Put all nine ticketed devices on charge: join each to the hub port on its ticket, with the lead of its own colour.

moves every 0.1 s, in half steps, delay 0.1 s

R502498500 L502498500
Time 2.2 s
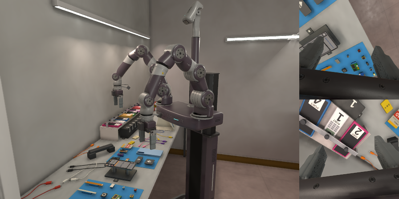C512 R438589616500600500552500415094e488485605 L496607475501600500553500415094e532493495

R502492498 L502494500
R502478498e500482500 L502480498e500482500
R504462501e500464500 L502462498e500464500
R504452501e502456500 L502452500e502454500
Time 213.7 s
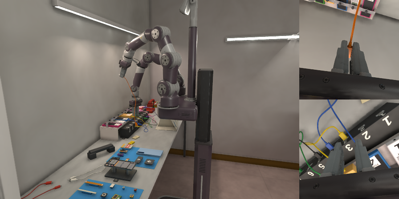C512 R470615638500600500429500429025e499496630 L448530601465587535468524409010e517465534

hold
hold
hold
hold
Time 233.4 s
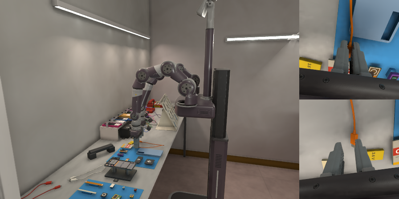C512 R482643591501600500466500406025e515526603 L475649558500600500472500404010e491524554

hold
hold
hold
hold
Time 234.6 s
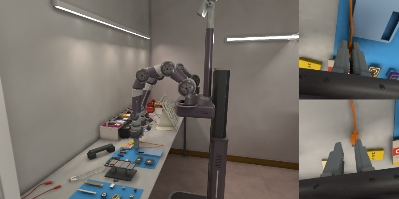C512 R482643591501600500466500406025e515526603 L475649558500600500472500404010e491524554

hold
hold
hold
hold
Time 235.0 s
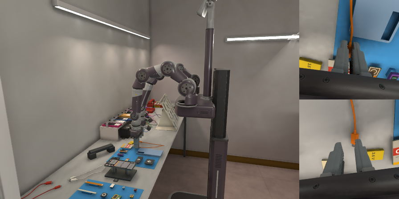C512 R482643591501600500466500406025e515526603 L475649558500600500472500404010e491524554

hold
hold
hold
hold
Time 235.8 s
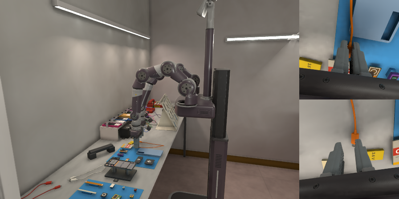C512 R482643591501600500466500406025e515526603 L475649558500600500472500404010e491524554

R522430548500508500500 L527442563500510500500
R529426564500508500500 L534446581500512500500
R534438577500510500500 L537462594500512500500
R539454586500510500500 L538480598500512498500
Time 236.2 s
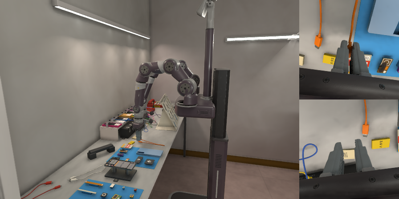C512 R486630601500600500461500408025e519512610 L480638570500600500465500406010e498514564

R541476593502508498500 L540500601500512498500
R542494597502510498500 L540514601502512498500
R542504599500510498500 L540526599502512500500
R542506597500508498500 L539534594502512500500
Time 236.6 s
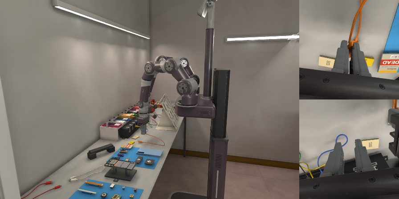C512 R494624620500600500454499411025e523503623 L488637592500600499457499410010e506514579

R542504589502508498500 L535542583502512498500
R538498580502508500500 L530548570502512498500
R528494559502506500500 L519544545
R518492539502504498500 L509534523
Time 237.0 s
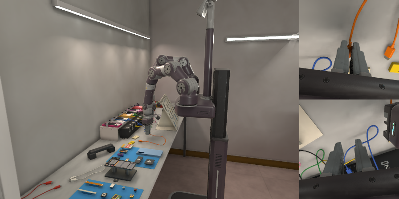C512 R502625640500600499449499414025e525501636 L495646610500600499449499414010e512524591

R510494519 L505518507
hold
hold
hold
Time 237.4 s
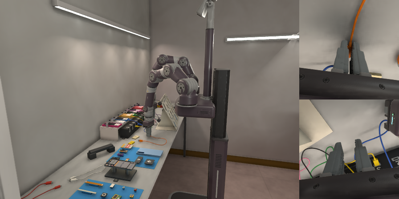C512 R504624645500600500447500415025e527500640 L496651613500600500449500414010e512529593

hold
hold
L500500498
R501498496
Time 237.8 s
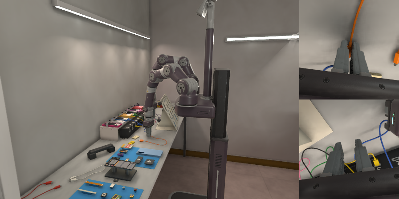C512 R504624645500600500447500415025e527500640 L496651613500600500448500414010e512529593

hold
L500498498
hold
hold
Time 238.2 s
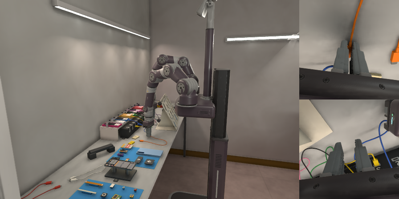C512 R504624645500600500447500415025e527500640 L496651613501600500448500414010e512529593

hold
L500488498
L500482498
L503496497
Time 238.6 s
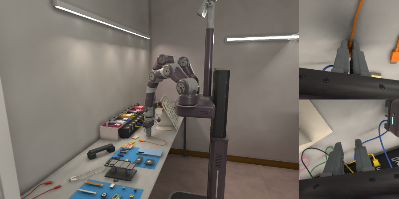C512 R504624645500600500447500415025e527500640 L495650613500600500448500414010e512528593

L502510498
L500510498
L500504498
hold
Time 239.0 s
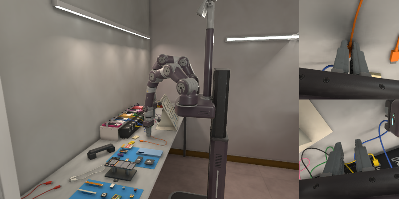C512 R504624645500600500447500415025e527500640 L496651613501600500448500414010e512529593

hold
L502502498
L502506498
L500508500
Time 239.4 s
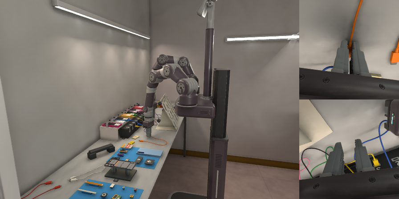C512 R504624645500600500447500415025e527500640 L496652613501600500448500414010e512530593

L500506500
hold
hold
hold
L502498498500500500515
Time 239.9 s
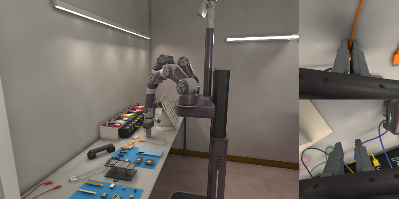C512 R504624645500600500447500415025e527500640 L495653613500600500448500414010e512531594

hold
hold
hold
hold
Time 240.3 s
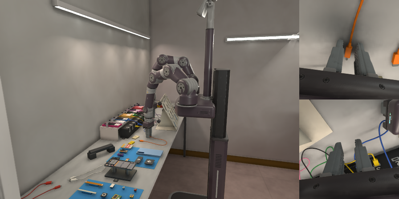C512 R504624645500600500447500415025e527500640 L496653613501600500448500414025e512531594

L500500498
L500502498
hold
hold
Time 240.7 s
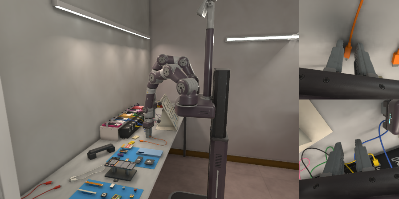C512 R504624645500600500447500415025e527500640 L496653613500600500448500414025e512531594

hold
hold
hold
hold
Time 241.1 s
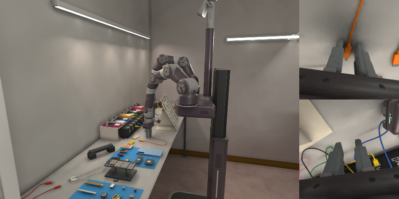C512 R504624645500600500447500415025e526501640 L496653613500600500448500414025e512531594

hold
hold
hold
hold
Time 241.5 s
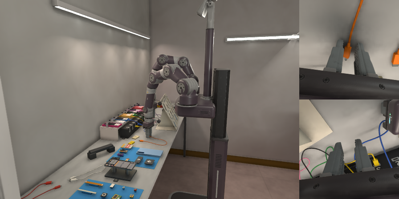C512 R504624645500600500447500415025e526501640 L496653613500600500448500414025e512531594

hold
L501496496
L499476496500498500500
R499498496 L496450491500494500500
